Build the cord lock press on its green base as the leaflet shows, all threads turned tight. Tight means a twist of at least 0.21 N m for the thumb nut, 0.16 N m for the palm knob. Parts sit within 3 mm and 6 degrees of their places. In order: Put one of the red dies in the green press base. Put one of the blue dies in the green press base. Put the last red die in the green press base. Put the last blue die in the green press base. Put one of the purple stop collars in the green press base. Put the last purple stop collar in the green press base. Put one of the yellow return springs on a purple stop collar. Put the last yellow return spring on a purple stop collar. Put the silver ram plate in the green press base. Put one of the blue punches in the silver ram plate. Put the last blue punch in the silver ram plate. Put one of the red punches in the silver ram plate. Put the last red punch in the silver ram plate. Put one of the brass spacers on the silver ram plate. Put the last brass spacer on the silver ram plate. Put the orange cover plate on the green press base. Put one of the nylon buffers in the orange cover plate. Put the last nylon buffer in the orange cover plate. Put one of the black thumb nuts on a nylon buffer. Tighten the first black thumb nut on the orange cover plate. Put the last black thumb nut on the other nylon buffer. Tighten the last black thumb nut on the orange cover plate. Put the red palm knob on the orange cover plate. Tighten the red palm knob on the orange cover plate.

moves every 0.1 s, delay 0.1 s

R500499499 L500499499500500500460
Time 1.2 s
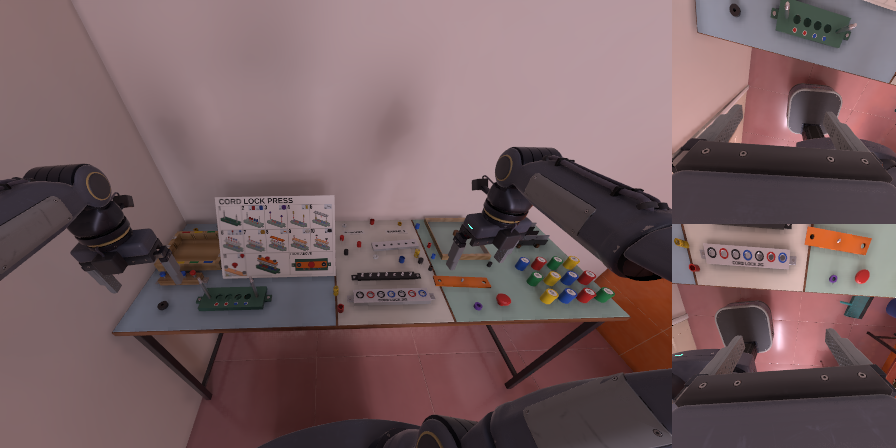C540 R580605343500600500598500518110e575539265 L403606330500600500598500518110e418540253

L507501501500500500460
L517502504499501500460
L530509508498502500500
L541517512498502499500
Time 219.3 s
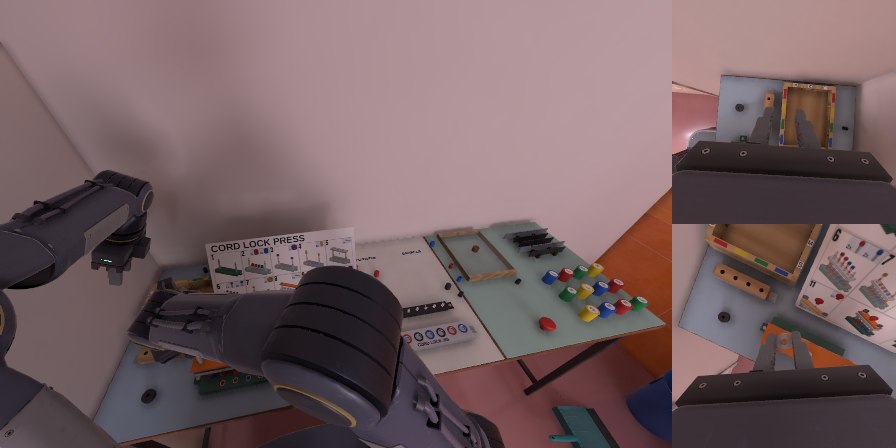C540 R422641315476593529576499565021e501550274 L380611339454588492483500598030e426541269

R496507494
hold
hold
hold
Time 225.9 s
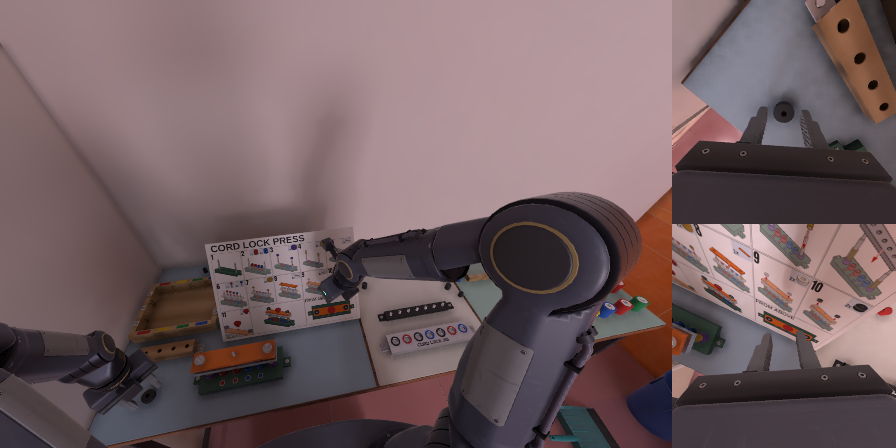C540 R499647351476593529576500565032e551540291 L383681300500600500557500582044e404552272

hold
L501501499
hold
L501499499500500500460
L500499499500500500460
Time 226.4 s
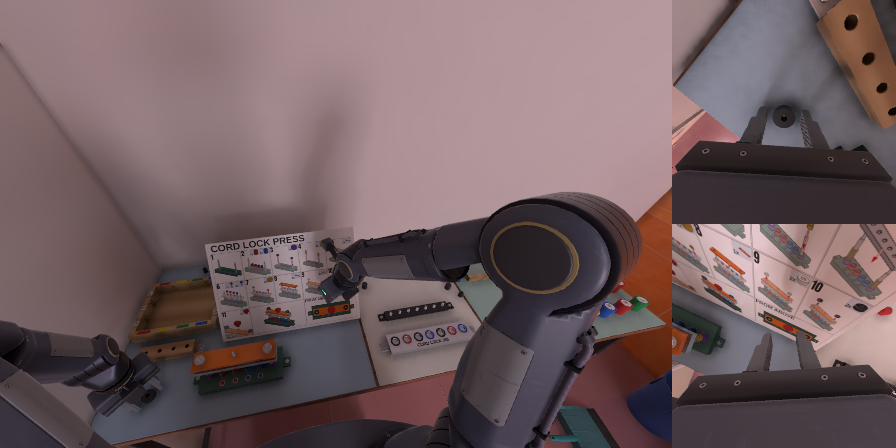C540 R499647351476593529576500565032e551540291 L383684300500600500557500582044e403554274

L500499500500500500460
hold
L501499499500500500471
hold
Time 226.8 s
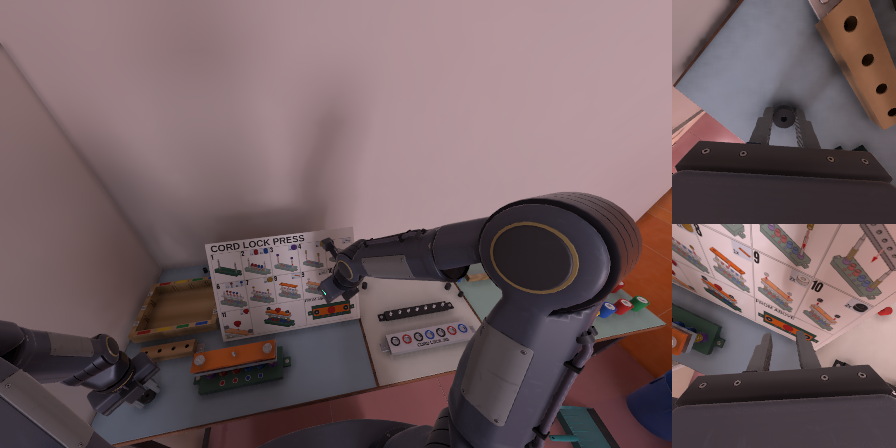C540 R499647351476593529576500565032e551540291 L383683301500600500557500582028e403554274

L501499499
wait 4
L502488500
L505475500
L515462503
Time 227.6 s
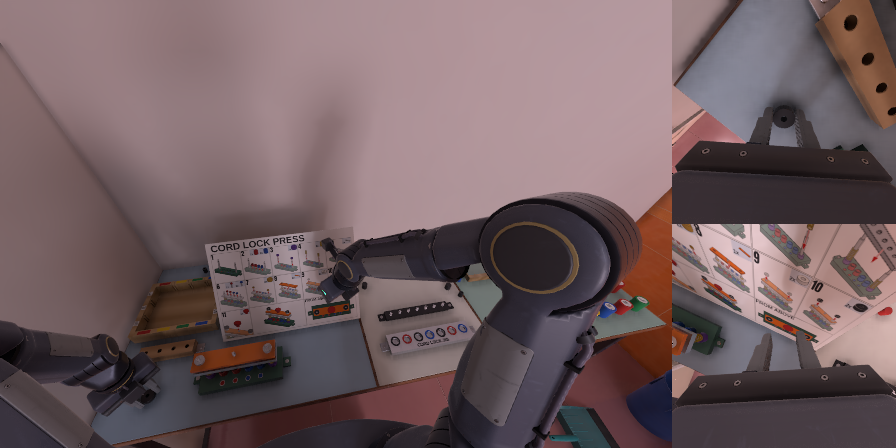C540 R499647351476593529576500565032e551540290 L383682300501600500557500582028e404553273

L525457506
L531453509
L532454510
L535459512
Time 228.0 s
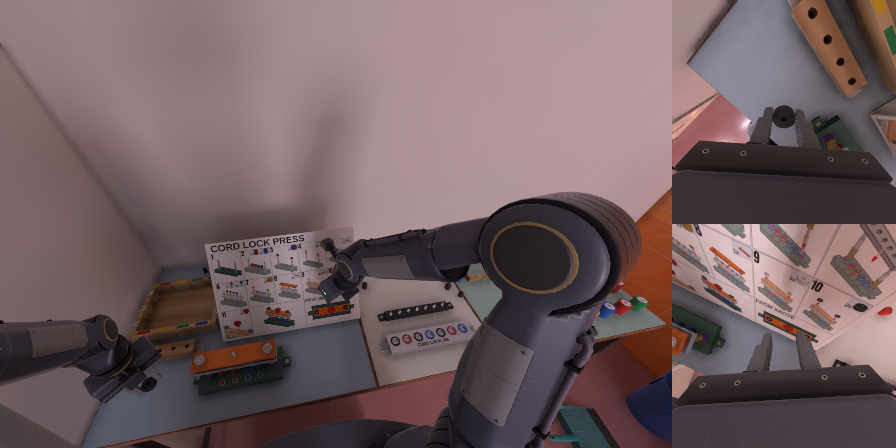C540 R499647351476593529576500565032e551540291 L392665303500600500557500582028e414544261

L540464515
L545470515
L550474513500500500500
L552477510
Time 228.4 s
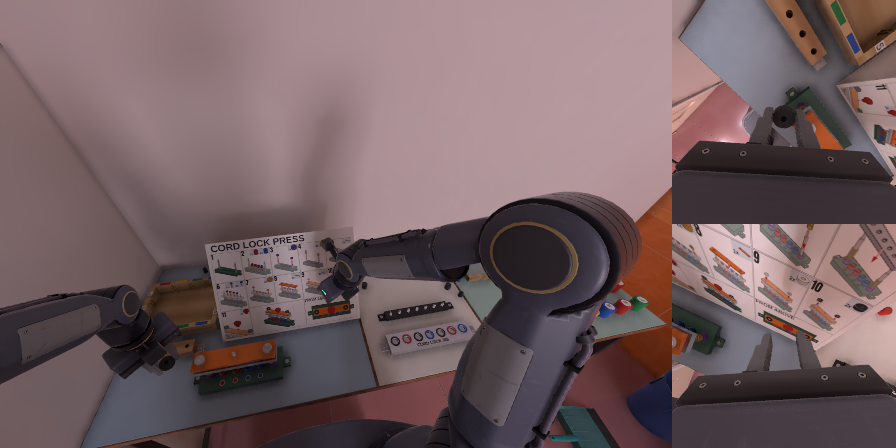C540 R499647351476593529576500565032e551540291 L408650309500600500557500582028e419540251

L554477510
L554480509
L554483510
L556489510
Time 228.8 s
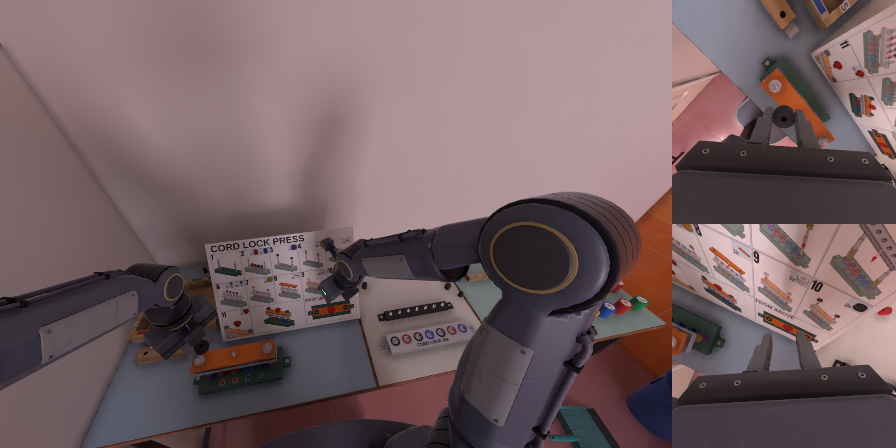C540 R499647351476593529576500565032e550540291 L429641313499600500557500582028e421539248

L554496510
L547505509
L538512507
L526515505
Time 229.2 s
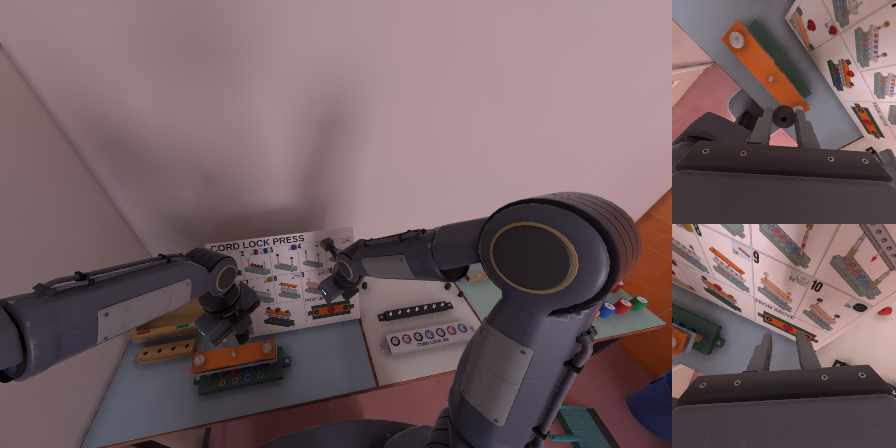C540 R499647351476593529576500565032e550540291 L450639317499600500557501582028e425539257

L516513503
L507507501
hold
hold
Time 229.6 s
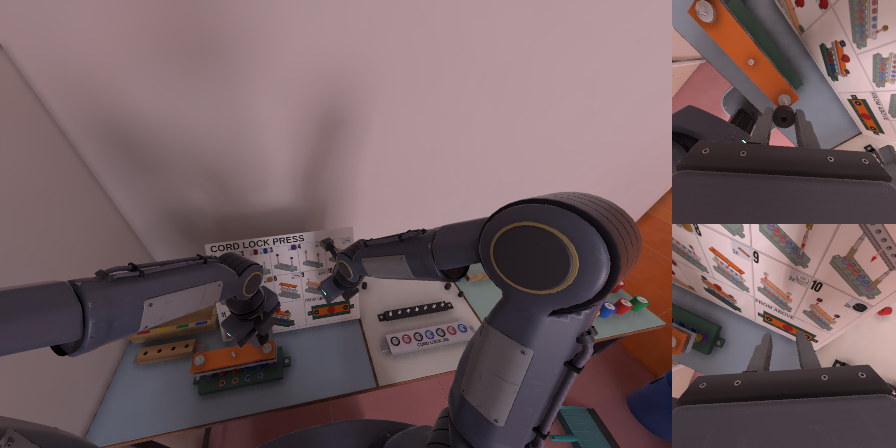C540 R499647351476593529576500565032e550540291 L458644319500600500557500582028e429539263

hold
hold
L500507499
L500514500
L500518500
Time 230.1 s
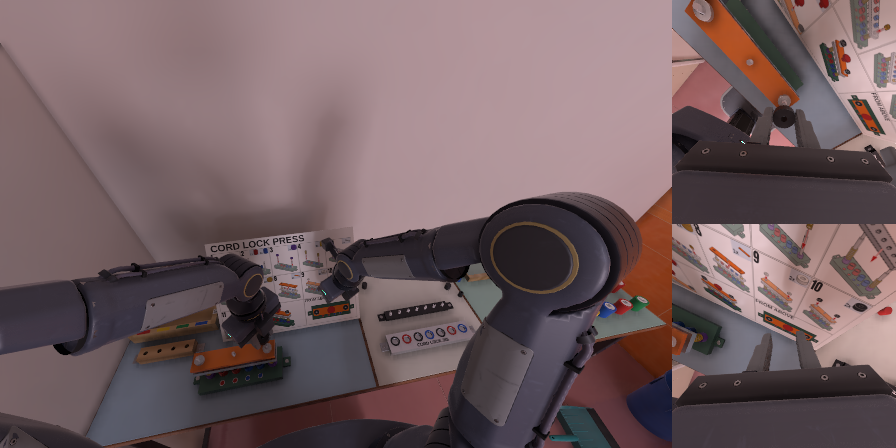C540 R499647351476593529576500565032e550540291 L458646319500600500557500582028e429539264

L500516500
L500513499
L500510499
L500508499
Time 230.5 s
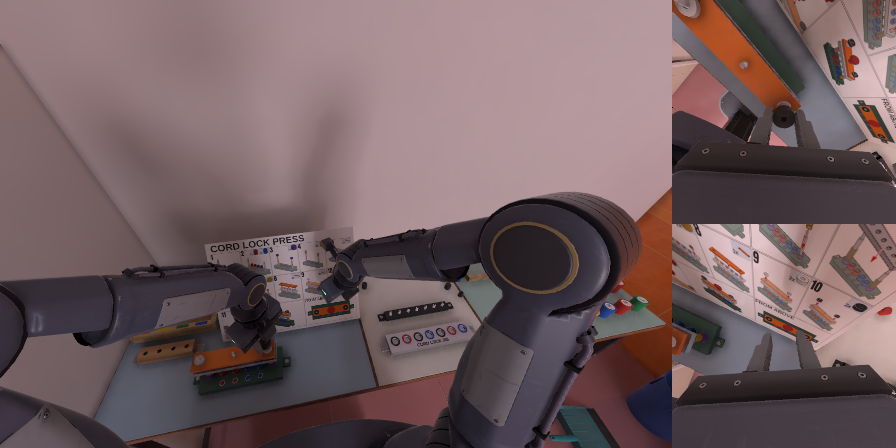C540 R499647351476593529576500565032e550540291 L458653319500600500557500582028e430540269

L500507499
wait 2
R500500499
hold
L500501499500502500500
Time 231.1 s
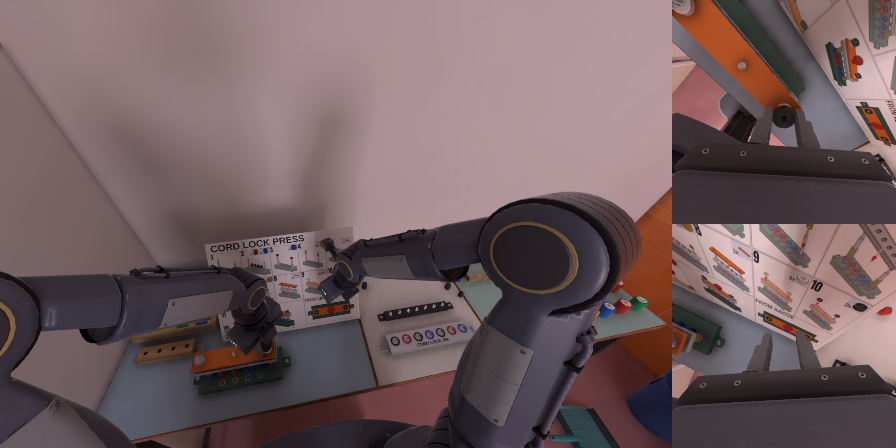C540 R499647351476593529576500565032e550540291 L458655319500600500557500582028e431541271

L500501499500512500500
L500501499500524500500
L500501499500538500500
L500501499500549500500
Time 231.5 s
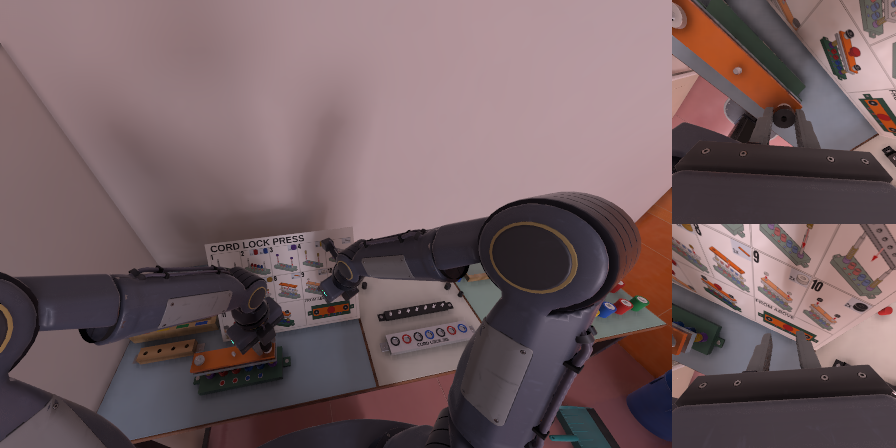C540 R498647351476593529576500565032e550540291 L458655319500600500569500572028e430541271

L500501499500554500500
L500501499500555500500
L500501499500555500500
L500501499500555500500
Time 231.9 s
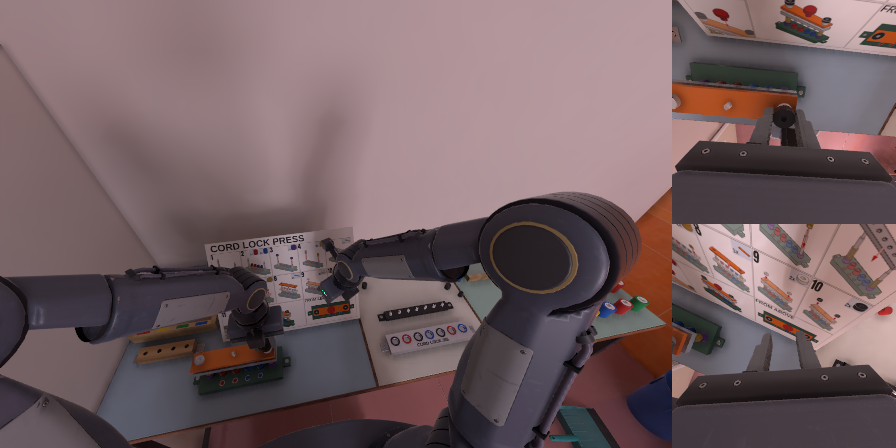C540 R498647351476593529576500565032e550540291 L458655319500600500600500509028e426542272

L500501499500555500500
L500501499500555500500
L499501499500554500500
L499501499500555500500
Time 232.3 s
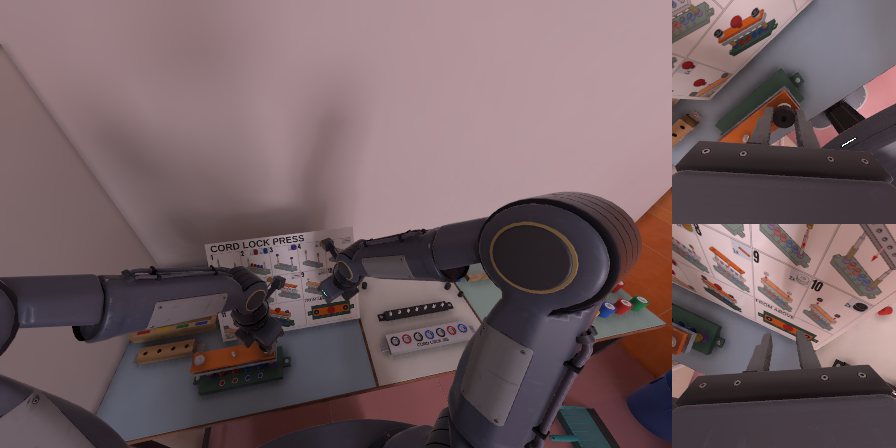C540 R498647351476593529576500565032e550540291 L458655319500600500578500437028e423544273

L499501499500556500500
L499501500500554500500e486507505
L499501500500555500500
L499501500500555500500
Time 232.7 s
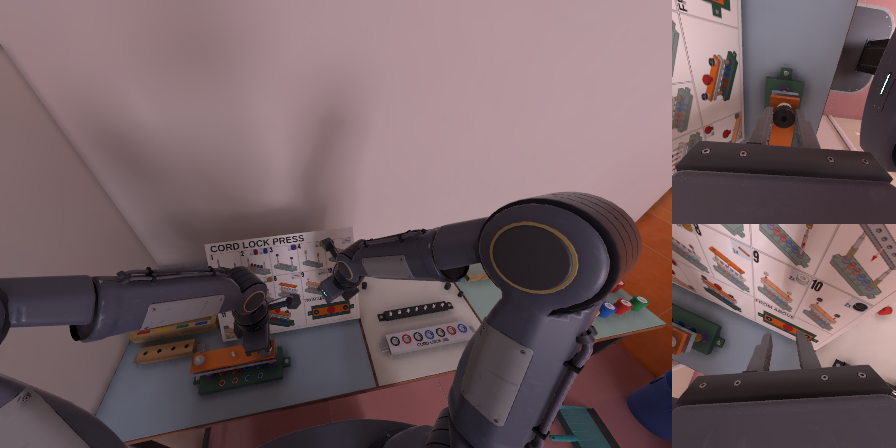C540 R498647351476593529576500565032e550540291 L458655319500600500512500401028e418546274

L499501500500554500500
L499501500500554500500
L499501500500555500500
L499501500500554500500
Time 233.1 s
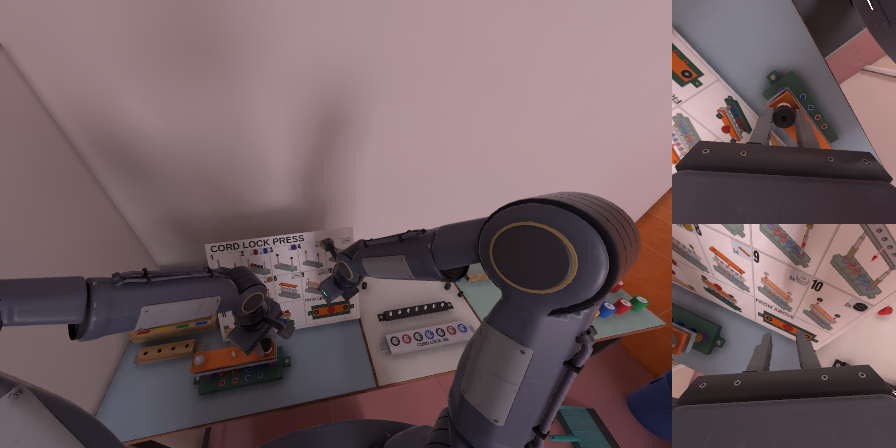C540 R498647351476593529576500565032e550540291 L458655319500600500439500420028e413549276

L499501500500555500500
L499500500500554500500
L499500500500555500500
L500500500500554500500
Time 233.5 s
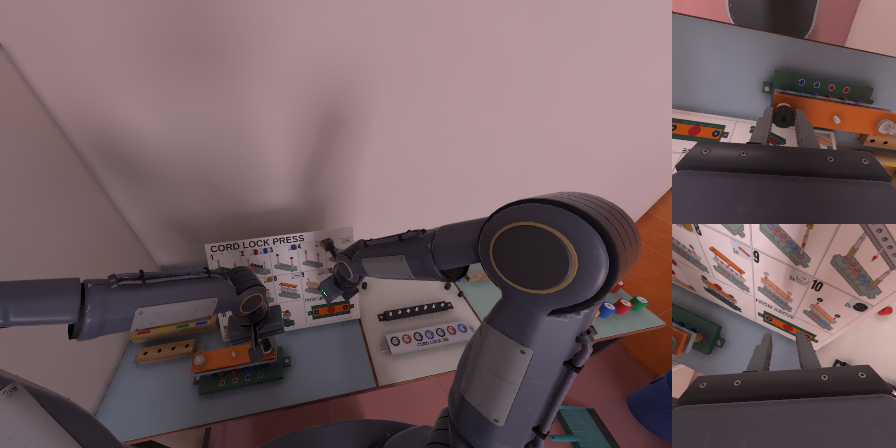C540 R498647351476593529576500565032e550540291 L458655319500600500401500483028e409552277

L500500500500546500500
L500500500500535500510
L500500500500519500509
hold
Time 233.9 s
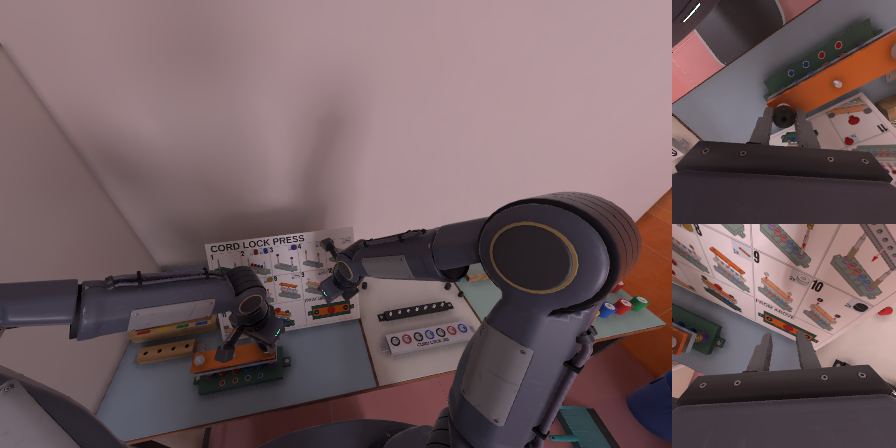C540 R499647351476593529576500565032e550540291 L458655319500600500411500546028e406555279

L500500500500502500500
L500500499500499500500
L500499499500488500500
L500499499500474500500
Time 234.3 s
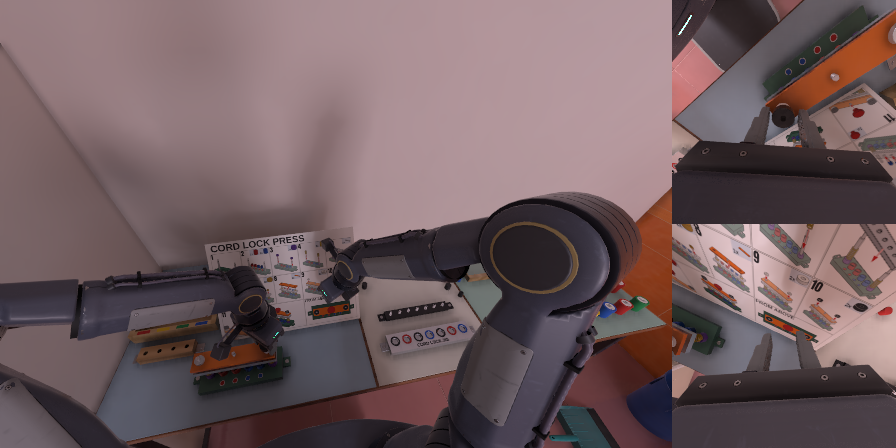C540 R499647351476593529576500565032e550540291 L458655319500600500414500551037e405555279

L501499499501460500500
L501499499501450500500
L501499499500445500500
L500500500500443500500
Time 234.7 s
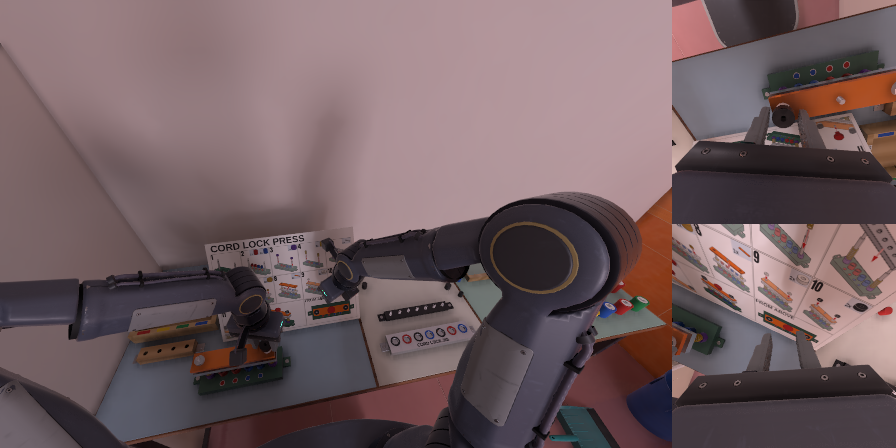C540 R499647351476593529576500565032e550540291 L458655319500600500400500502037e409552278

L500500500500444500500
L500499499500443500500
L500499499500444500500
L500499499500444500500
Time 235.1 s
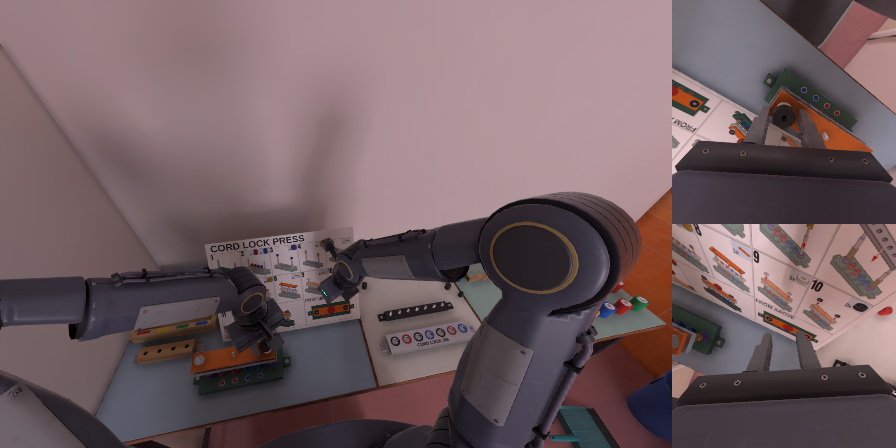C540 R499647351476593529576500565032e550540291 L458655319500600500430500429037e413549276

L500500499500443500500
L501499499500444500500
L501499499500444500500e508496499
L500499499500443500500
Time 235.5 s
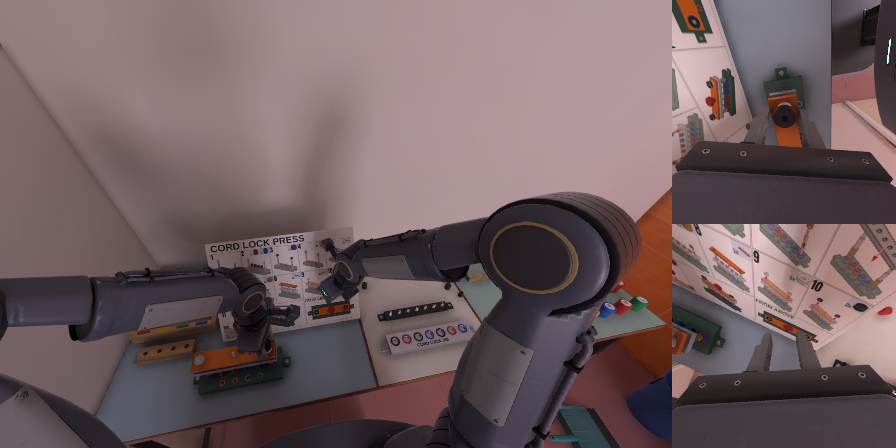C540 R499647351476593529576500565032e550540291 L458655319500600500502500400037e418546274

L500500499500444500500
L500500499500444500500
L501499499500444500500
L500499499500442500500
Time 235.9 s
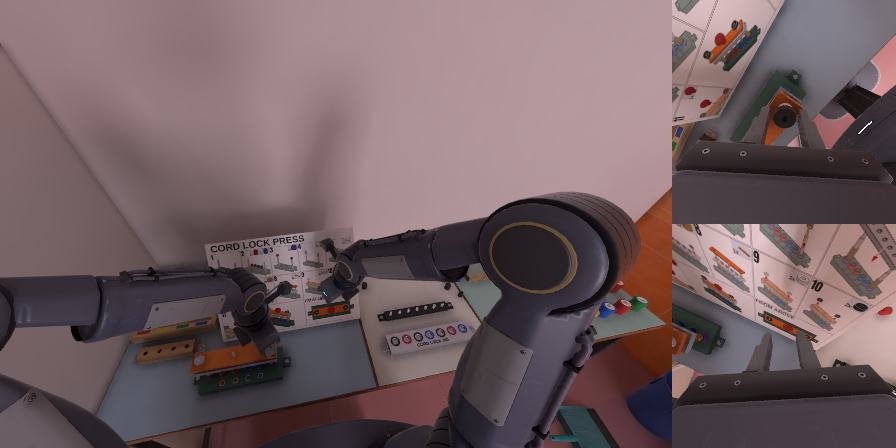C540 R499647351476593529576500565032e550540291 L458655319500600500573500432037e422544273

L500499499500443500500
L500500499500444500500
L500500499500443500500
L501499499500443500500
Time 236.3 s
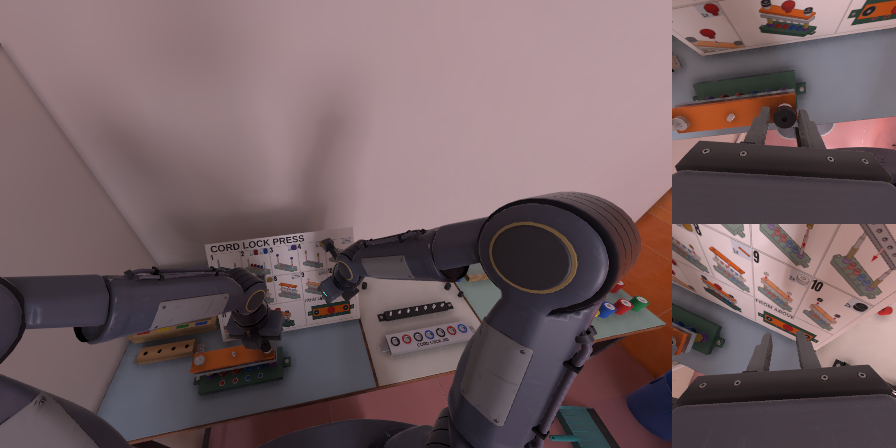C540 R499647351476593529576500565032e550540291 L458655319500600500600500506037e426542272

L501499500500443500500
L500499500500443500500
L500500499500443500500
L500500499500443500500
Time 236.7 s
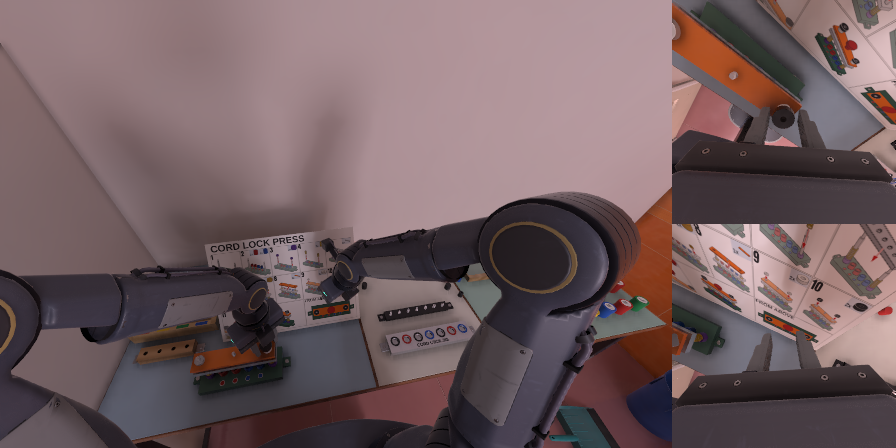C540 R499647351476593529576500565032e550540291 L458655320500600500564500577037e431541271

L500500499500444500500
L500499499500442500500
L500499499500444500500
L500499499500445500500e510498498
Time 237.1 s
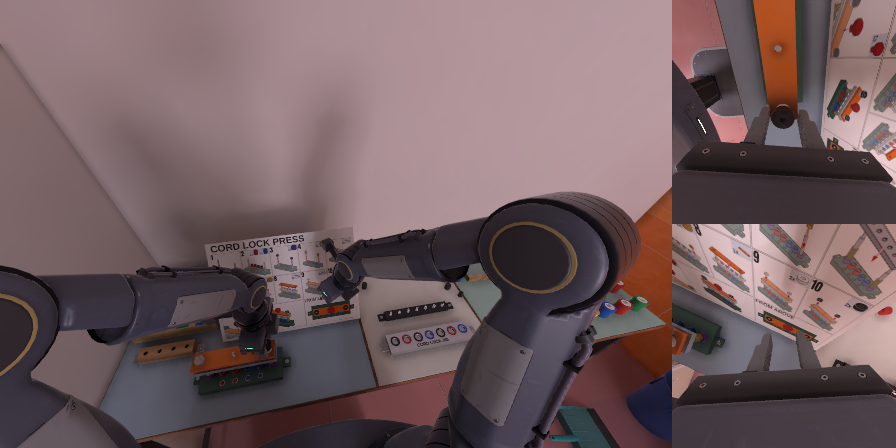C540 R499647351476593529576500565032e550540291 L458655319500600500488500599037e436540270

L500500499500453500500
L500500499500466500500
L501499499500481501500
hold
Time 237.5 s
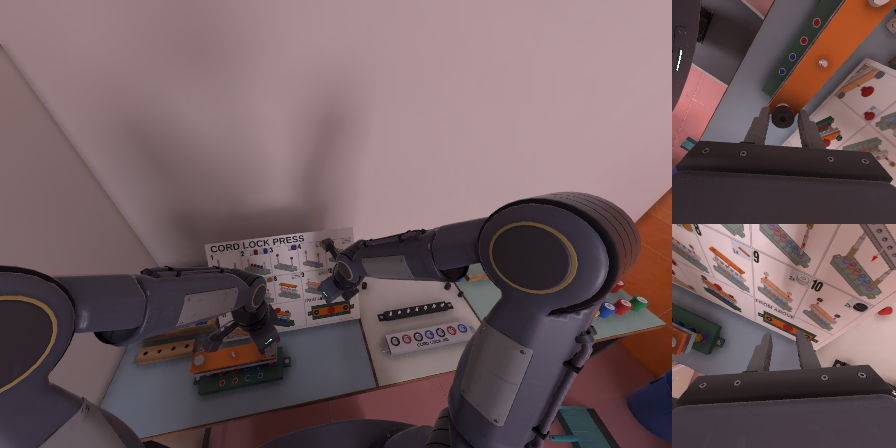C540 R499647351476593529576500565032e550540291 L458655319500600500430501571037e440539270

L500499499501499500500
L499500499500500500462
L500500499500500500500
L501500499
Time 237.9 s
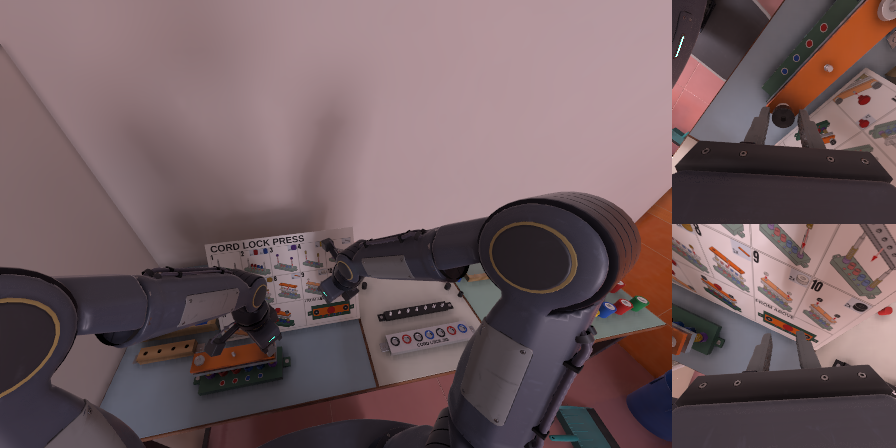C540 R499647351476593529576500565032e550540291 L458655319500600500425500567037e441539269

hold
hold
hold
L500499499500512500500
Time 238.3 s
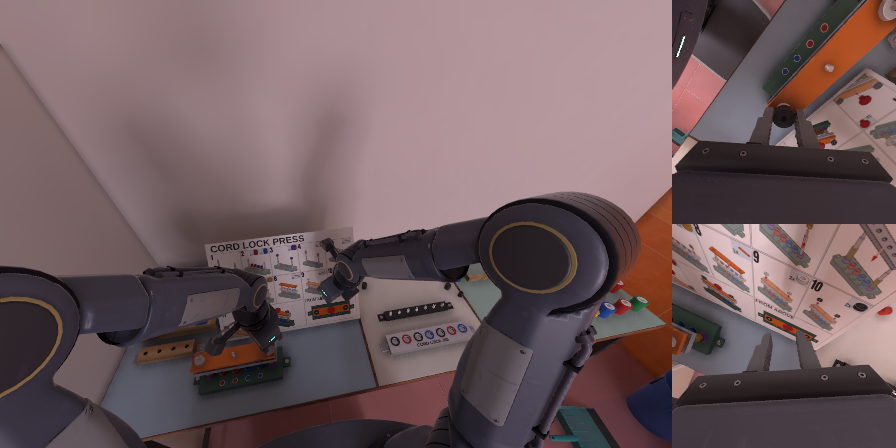C540 R498647351476593529576500565032e550540291 L458655319500600500425500567029e441539270

L500499499500526500500
L500499499501541500500
L500499499501550500500
L500499499500556500500
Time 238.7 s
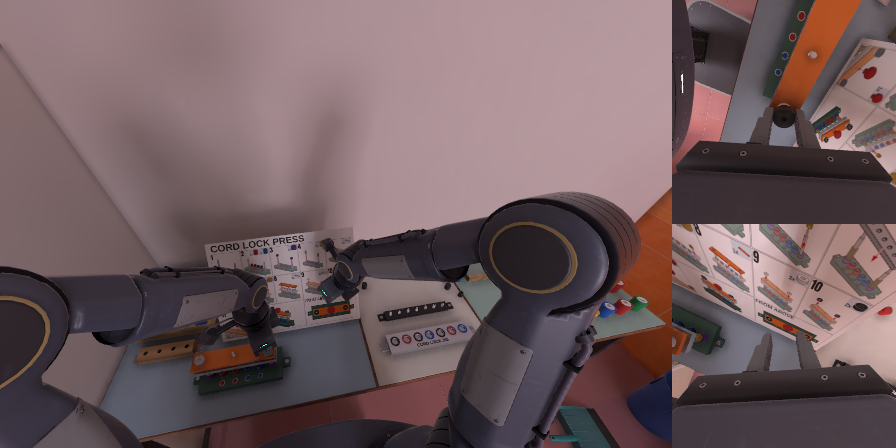C540 R498647351476593529576500565032e550540291 L458655319500600500460500591029e438539270

L500499499500556500500
L500499499500556500500
L500499499500556500500
L500499500500557500500
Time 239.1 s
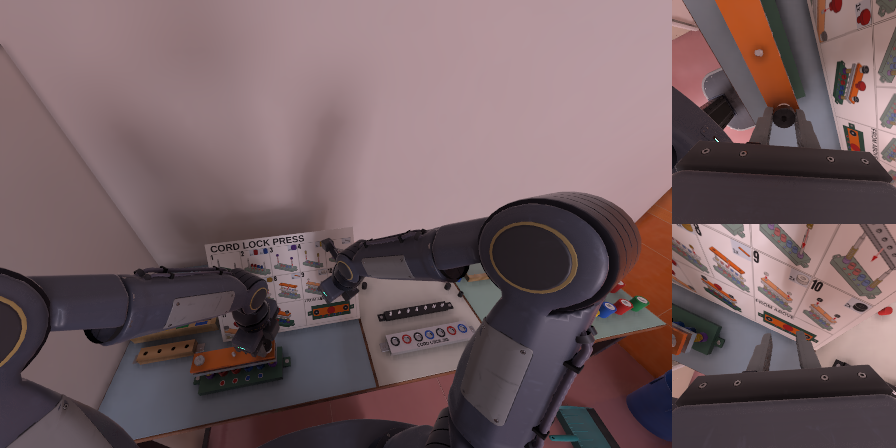C540 R499647351476593529576500565032e550540291 L458655319500600500538500593029e433540271

L500499500500557500500
L500499500500558500500
L500499500500557500500
L500499500500557500500
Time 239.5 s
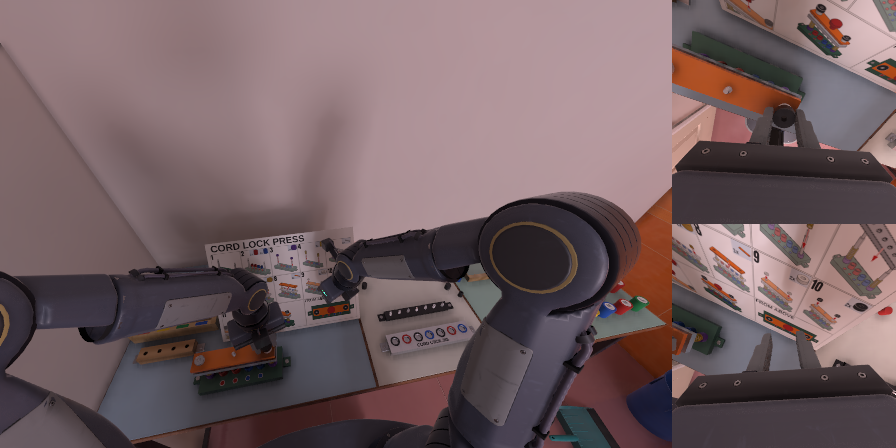C540 R499647351476593529576500565032e550540291 L458655319500600500593500537029e429542272

L500499500500557500500
L500499500500558500500
L500499500500557500500
L500499500500557500500
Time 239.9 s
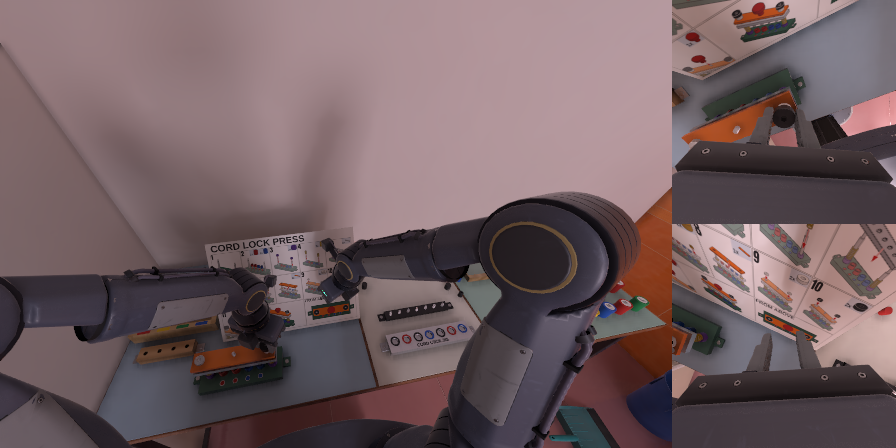C540 R499647351476593529576500565032e550540291 L458655319500600500591500458029e424543273

L500499500500557500500
L500499500500557500500e486507504
L500499500500558500500
L500499499500556500500
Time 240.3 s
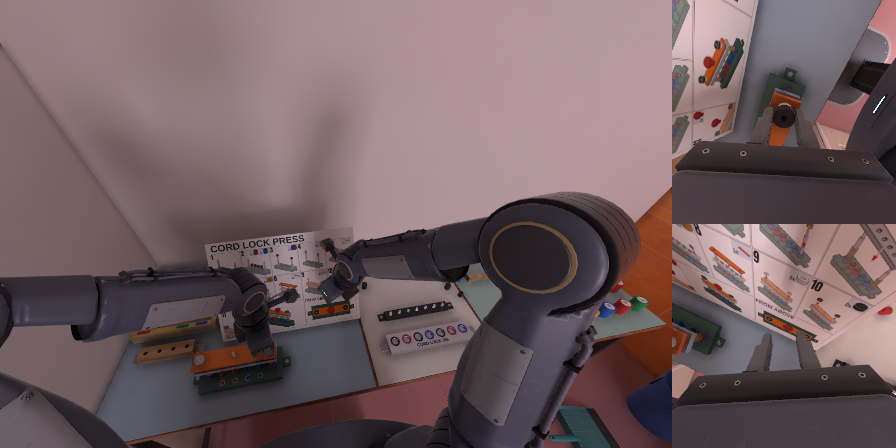C540 R499647351476593529576500565032e550540291 L458655319500600500533500406029e420545274

L500499499500557500500
L500499499500558500500
L500499499500558500500
L500499499500556500500
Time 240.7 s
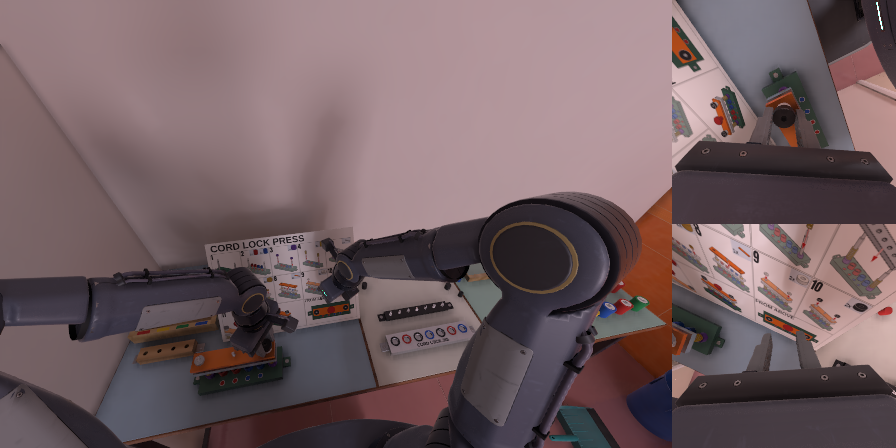C540 R499647351476593529576500565032e550540291 L458655319500600500454500411029e415548275

L500499499500556500500
L500499499500556500500
L500498499500558500500
L500498499500557500500
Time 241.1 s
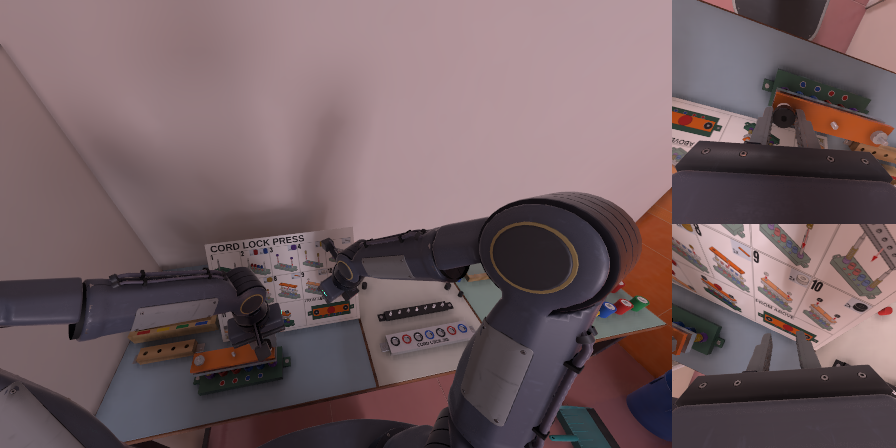C540 R499647351476593529576500565032e550540290 L458655319500600500404500471029e411551277

L500498499500556500500
L500498499500548500500
L500498499500536500510
L500498499500520500509
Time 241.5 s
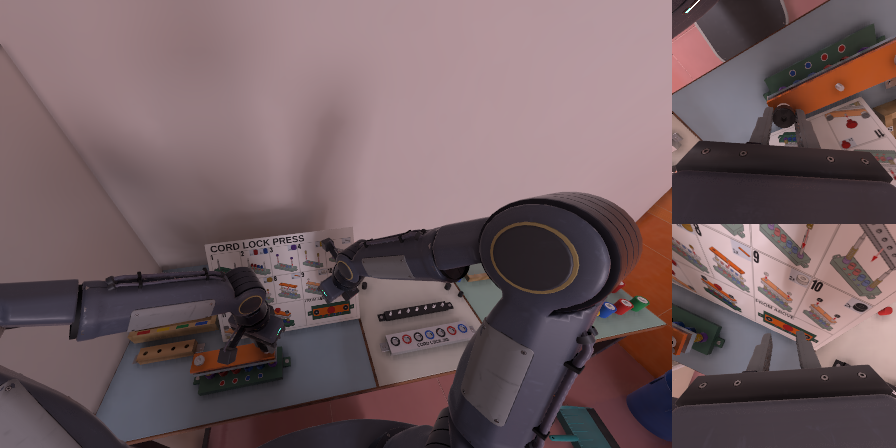C540 R499647351476593529576500565032e550540290 L458655319500600500409500542029e406554279

hold
hold
L500500499500498500500
L500500499500488500500
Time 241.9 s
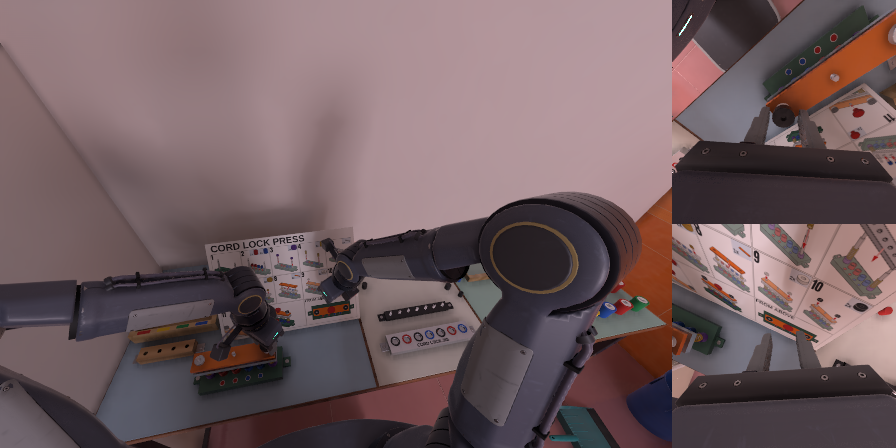C540 R499647351476593529576500565032e550540291 L458655319500600500414500552038e405555279

L501500499500474500500
L501499499500459500500
L501499499500449500500
L500499499500445500500
